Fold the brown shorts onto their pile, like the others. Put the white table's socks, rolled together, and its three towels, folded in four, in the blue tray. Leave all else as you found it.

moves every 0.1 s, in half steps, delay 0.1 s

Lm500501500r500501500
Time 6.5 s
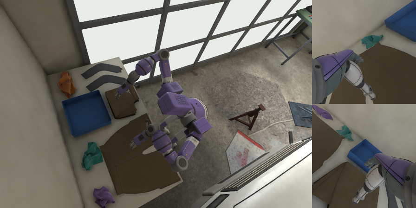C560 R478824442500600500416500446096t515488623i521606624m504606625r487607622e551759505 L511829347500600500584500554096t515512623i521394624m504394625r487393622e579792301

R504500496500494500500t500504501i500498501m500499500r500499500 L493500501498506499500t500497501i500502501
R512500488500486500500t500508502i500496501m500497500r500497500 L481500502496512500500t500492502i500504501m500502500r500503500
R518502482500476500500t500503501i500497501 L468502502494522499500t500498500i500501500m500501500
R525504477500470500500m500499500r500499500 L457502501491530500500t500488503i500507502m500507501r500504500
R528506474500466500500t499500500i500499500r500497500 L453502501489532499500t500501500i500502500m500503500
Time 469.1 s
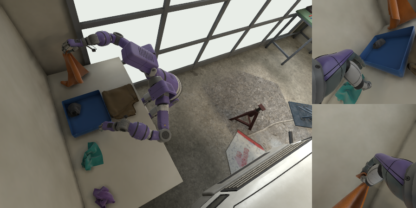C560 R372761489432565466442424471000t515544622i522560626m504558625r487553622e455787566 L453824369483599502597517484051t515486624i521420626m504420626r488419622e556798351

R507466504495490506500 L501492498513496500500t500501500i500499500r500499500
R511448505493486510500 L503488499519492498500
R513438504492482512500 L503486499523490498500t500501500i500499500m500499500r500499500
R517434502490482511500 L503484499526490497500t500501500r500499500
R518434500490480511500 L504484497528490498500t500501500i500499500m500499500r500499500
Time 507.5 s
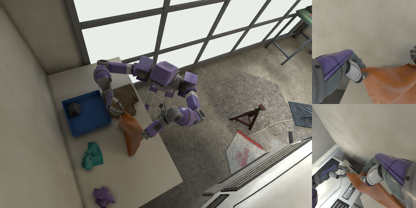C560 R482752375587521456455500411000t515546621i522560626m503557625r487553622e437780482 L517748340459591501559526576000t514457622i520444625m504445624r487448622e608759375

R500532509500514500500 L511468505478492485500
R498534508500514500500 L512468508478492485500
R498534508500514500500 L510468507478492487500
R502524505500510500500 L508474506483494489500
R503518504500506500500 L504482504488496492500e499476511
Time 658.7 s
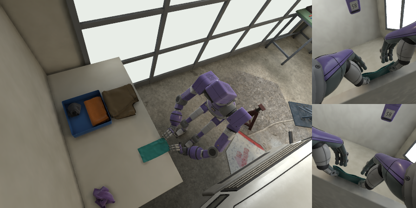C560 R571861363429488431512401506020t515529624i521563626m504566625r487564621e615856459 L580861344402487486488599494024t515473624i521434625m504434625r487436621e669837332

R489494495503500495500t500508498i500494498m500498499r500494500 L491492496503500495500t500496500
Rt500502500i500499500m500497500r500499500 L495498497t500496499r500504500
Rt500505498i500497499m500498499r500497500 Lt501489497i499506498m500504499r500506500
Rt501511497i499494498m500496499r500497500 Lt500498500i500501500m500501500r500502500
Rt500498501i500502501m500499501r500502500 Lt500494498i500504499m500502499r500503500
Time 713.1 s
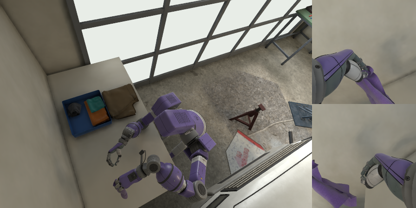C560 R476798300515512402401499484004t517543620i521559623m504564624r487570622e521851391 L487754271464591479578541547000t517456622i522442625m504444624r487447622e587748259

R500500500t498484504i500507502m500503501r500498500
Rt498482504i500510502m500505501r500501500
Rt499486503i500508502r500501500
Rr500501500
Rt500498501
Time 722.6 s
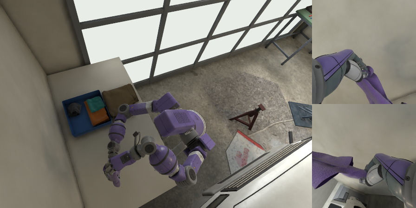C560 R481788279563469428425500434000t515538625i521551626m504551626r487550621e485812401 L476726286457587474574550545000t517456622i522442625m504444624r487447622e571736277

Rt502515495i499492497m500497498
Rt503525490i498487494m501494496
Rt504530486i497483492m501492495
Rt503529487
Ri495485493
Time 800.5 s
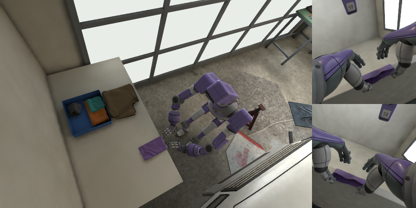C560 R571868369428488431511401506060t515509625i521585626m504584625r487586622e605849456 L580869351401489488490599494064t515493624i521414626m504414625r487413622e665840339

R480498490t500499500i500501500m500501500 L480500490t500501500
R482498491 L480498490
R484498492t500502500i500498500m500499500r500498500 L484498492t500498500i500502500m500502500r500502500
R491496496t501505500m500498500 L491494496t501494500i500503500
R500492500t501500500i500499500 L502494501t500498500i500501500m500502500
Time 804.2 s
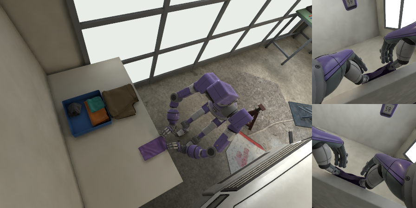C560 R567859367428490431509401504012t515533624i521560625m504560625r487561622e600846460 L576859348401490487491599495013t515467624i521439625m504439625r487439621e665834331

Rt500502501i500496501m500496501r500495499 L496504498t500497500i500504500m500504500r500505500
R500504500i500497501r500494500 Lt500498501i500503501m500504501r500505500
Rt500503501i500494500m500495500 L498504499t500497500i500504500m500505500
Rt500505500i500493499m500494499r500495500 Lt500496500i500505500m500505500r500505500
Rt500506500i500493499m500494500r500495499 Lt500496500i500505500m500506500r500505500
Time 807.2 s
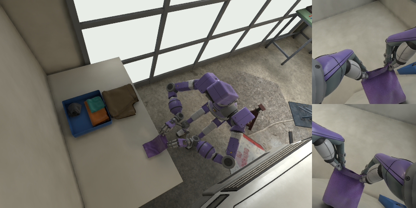C560 R561831364439541433462410479000t516540626i522551626m504549625r487547621e588833476 L572830345410542488539590520000t514461626i520449626m503451626r487453622e677807308

hold
hold
R495486497503500495500 L495486497503498495500e496482494
R487470494505500489500 L489468495505498489500e493468492
R481452488507498486500 L483452489507498486500e497456487
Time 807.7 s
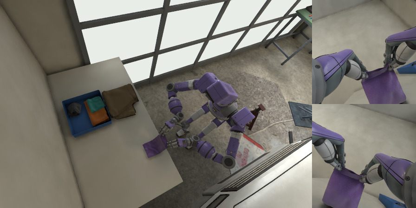C560 R561829363440544434459411478000t516540626i522551626m504549625r487547621e587832476 L571828344411544488541589522000t514461626i520449626m503451626r487453622e677806307

R480444486509498482500 L481444484509498482500e497448487
R480440486510498480500e462454481 L481440484510498480500e496442489
R482440487511498478500e461450479 L485438486511498478500e495438491
R482438487512498479500e465448476 L487436487511496478500e496436494
R485438486512498479500e469448473 L488438488512496479500e496434494
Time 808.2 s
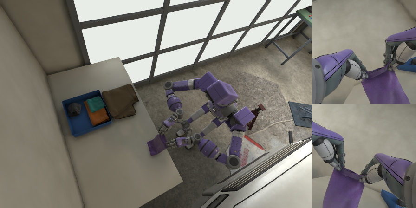C560 R556816360449559437446421471000t516540626i522551626m504549625r487547621e579822471 L567814341420559491554578530000t514460626i520449626m503451626r487453622e676792305

R487436485512496481500e470446474 L489436486512496481500e498434499
R489438486512496481500e473448473 L491438487511496483500e499436502
R492438485511494483500e476448472 L493438488511496483500
R494438486508494484500e479446470 L495440487509494482500
R495438484508494484500 L498438486508494484500
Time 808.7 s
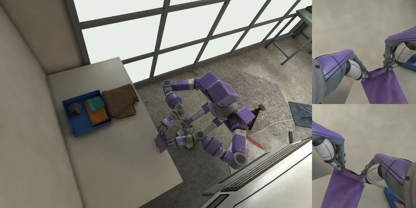C560 R553800356462572442435435461000t516540626i522551626m504549625r487547621e571809464 L565798338431572495565565539000t514460626i520449626m503451626r487453622e675776305

R495436482510494485500 L499436484510494485500
R498440481510494485500 L500440482510494485500
R500440482510494485500 L502442483510494485500e503448513
R500452487508496488500 L503452486508496488500e506458510
R500468491504498493500 L503468490504498491500
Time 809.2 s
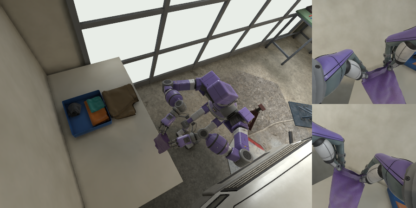C560 R553784351476581447429448452000t516540626i522552626m504549625r487547621e568796455 L565782334441581498570553548000t514460626i520449626m503451626r487453622e676762307

R500486496502500496500 L502486496
hold
hold
hold
hold
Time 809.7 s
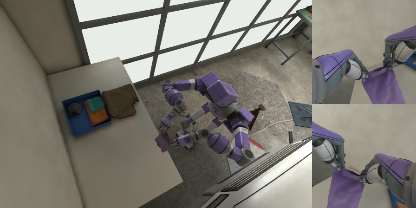C560 R553782351478582448428450452000t516540626i522552626m504549625r487547621e567792452 L566780333444583498572550549000t514460626i520449626m503451626r487453622e676758308

hold
hold
hold
hold
hold
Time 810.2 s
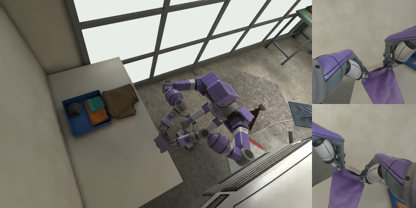C560 R553782351478582448428450452000t516540626i522552626m504549625r487547621e567792452 L566780333443582498572550549000t514460626i520449626m503451626r487453622e676758308

hold
hold
hold
hold
hold
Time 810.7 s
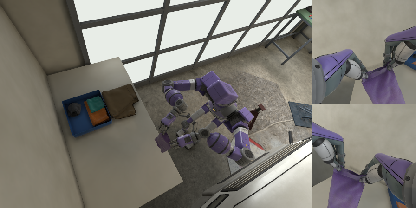C560 R553782351478582448428450452000t516540626i522552626m504549625r487547621e567792452 L566780333443582498572550549000t514460626i520449626m503451626r487453622e676758308

hold
hold
hold
hold
hold
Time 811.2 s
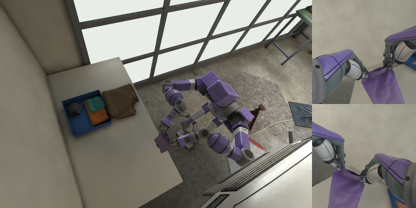C560 R553782351478582448428450452000t516540626i522552626m504549625r487547621e567792452 L566780333443582498572550549000t514460626i520449626m503451626r487453622e676758308

hold
hold
hold
hold
hold
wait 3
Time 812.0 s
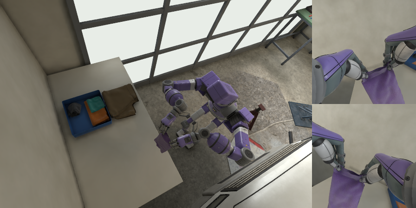C560 R553782351478582448428450452000t516540626i522552626m504549625r487547621e567792452 L566780333443582498572550549000t514460626i520449626m503451626r487453622e676758308

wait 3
B502497499
B504494498
B506490498
B508487497
B511484496
B513481495
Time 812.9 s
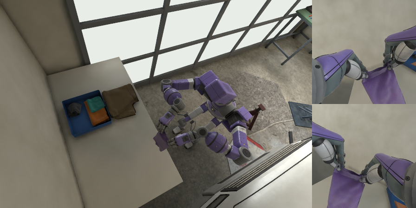C560 R549782353478582448428450452000t516540626i522552626m504549625r487547621e564792455 L561780335443582499572550548000t514460626i520449626m503451626r487453622e672758309

B514478495
B516474495
B518472494
B520469493
B521467492
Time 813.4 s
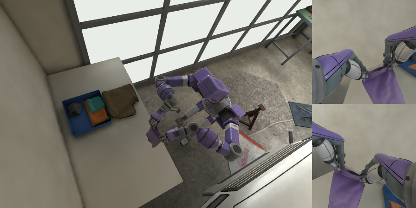C560 R535781362477582448427450453000t516540626i522552626m504549625r487547621e551792463 L546780344443582500573550547000t514460626i520449626m503451626r487453622e656758315

B522465492
B522465492
B524463491
B525461491
B525460491
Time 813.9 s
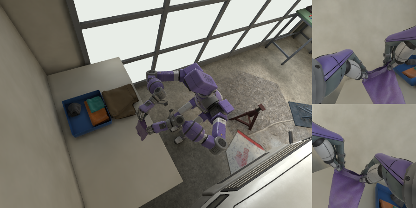C560 R513782375475582449426450456000t516540626i522552626m504549625r487547621e532792476 L524780357443582502574550545000t514460626i520449626m503451626r487453622e633758325

B525460491
B526460491
B527458490
B526458490
B526459490
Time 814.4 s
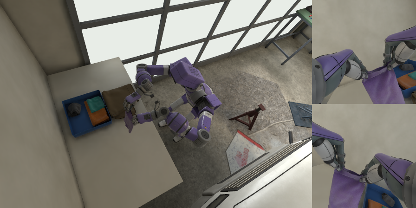C560 R488782391473582450424450458000t516540626i522552626m504549625r487547621e511792491 L499780372443582504576550542000t514460626i520449626m503451626r487453622e606758337

B525461491
B525461491
B524462492
B523464492
B521467492
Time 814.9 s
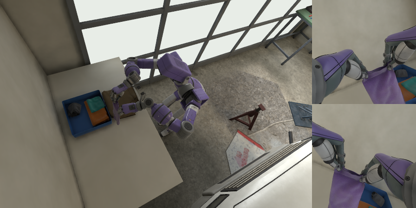C560 R464782408472582451423450461000t516540626i522552626m504549625r487547621e491792507 L474780388444582505577550540000t514460626i520449626m503451626r487453622e581758350

B519469493
B518471494
B517474494
B516477494
B513480495
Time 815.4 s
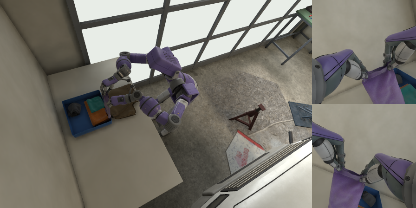C560 R446782421471582451422450463000t516540626i522552626m504549625r487547621e475792519 L456780402444583507578550538000t514460626i520449626m503451626r487453622e562758360

B511482496
L503498499 B509485497
B508488497
B505493498
B503496499
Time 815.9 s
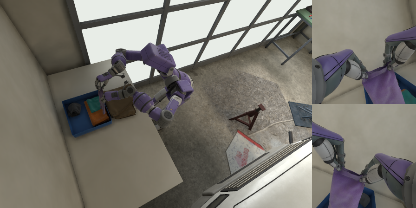C560 R437782429470582452421450464000t516540626i522552626m504549625r487547621e467792527 L446780409444583508579550536000t514460626i520449626m503451626r487453622e551758366

hold
hold
hold
hold
hold
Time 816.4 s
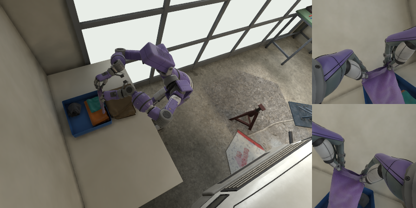C560 R436782429470582452421450464000t516540626i522552626m504549625r487547621e466792527 L445780410444582508579550536000t514460626i520449626m503451626r487453622e550758367

hold
hold
hold
hold
hold
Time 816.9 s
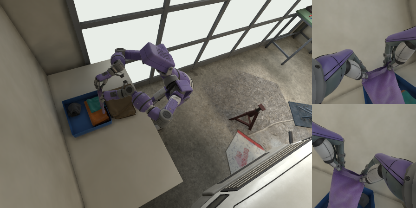C560 R436782429470582452421450464000t516540626i522552626m504549625r487547621e466792527 L445780410444582508579550536000t514460626i520449626m503451626r487453622e550758367

hold
hold
hold
hold
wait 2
R505504494 L505502494
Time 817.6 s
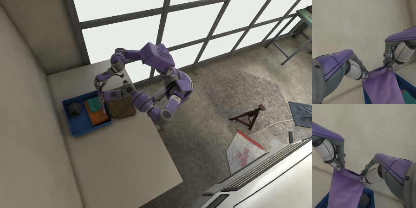C560 R436782429470582452421450464000t516540626i522552626m504549625r487547621e466792527 L445780410444582508579550536000t514460626i520449626m503451626r487453622e550758367

R512508488 L512506488
R519514480 L518512482
R520516478 L520516478
R518520478 L518520478
R515524478500498500500 L515524478
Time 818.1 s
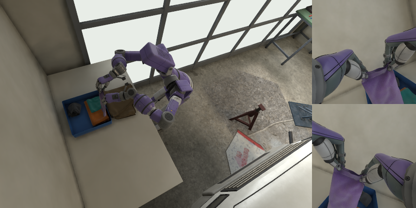C560 R440785425470582452421450464000t516540626i522552626m504549625r487547621e466794523 L449783406444582508579550536000t514460626i520449626m503451626r487453622e555761364

R509530482 L512528481
R504532487 L504532487
R497534487 L497534487
R488530488 L488530488e499510497
R479526488 L479526488
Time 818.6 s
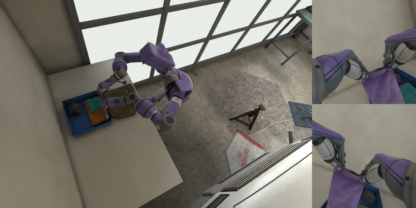C560 R440792421470582452422450463000t516540626i522552626m504549625r487547621e467798522 L450790402444582508579550536000t514460626i520449626m503451626r487453622e557765362

R473518487 L472518489
R469516487 L469516487
R469514487e499498493 L469514487
R470514489 L469514487
R470514489 L470514488
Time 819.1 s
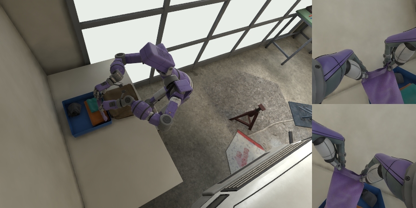C560 R432798418470582452422450463000t516540626i522552626m504549625r487547621e467800520 L441795398444583508579550536000t514460626i520449626m503451626r487453622e552768363

R470516488 L470514488
R468516489 L470516488e483504507
R470518489 L470518488e479502510
R472520489 L471522490
R474524489 L474524489
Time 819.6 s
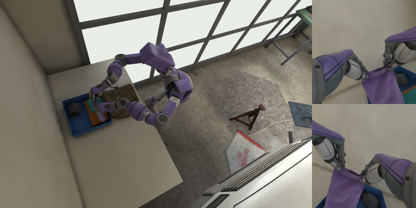C560 R425802415470582452422450463000t516540626i522552626m504549625r487547621e467801518 L434799395444583508579550536000t514460626i520449626m503451626r487453622e548769365

R474522489 L475524488
R476524490 L476522490
R476524490 L476524490
R476526490 L476526490
R476526490 L476528490
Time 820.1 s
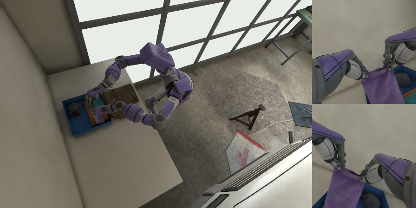C560 R419808412470582452422450463000t516540626i522552626m504549625r487547621e468803515 L428805393444583508579550536000t514460626i520449626m503451626r487453622e544773367

R476526490 L476524490
R476526490 L476524490
R476526490 L477524488
R476524490e501498489 L477526488e483512512
R478526491 L476526490e483512512
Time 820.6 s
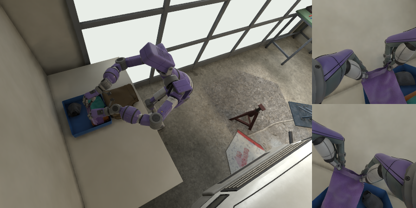C560 R412815409470582452422450463000t516540626i522552626m504549625r487547621e469805511 L421813390444583508579550536000t514460626i520449626m503451626r487453622e538778370

R478524491 L476526490e482512514
R478526491 L478526491
R478522491 L478524489
R481524493 L484524492
R487514496 L489514495
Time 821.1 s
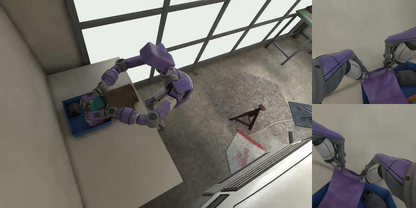C560 R406822407470582452422450463000t516540626i522552626m504549625r487547621e470806507 L415819387444583508579550536000t514460626i520449626m503451626r487453622e534782373

L495504497
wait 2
R500500500
hold
R496502498 L496502498
R491506496 L491508496
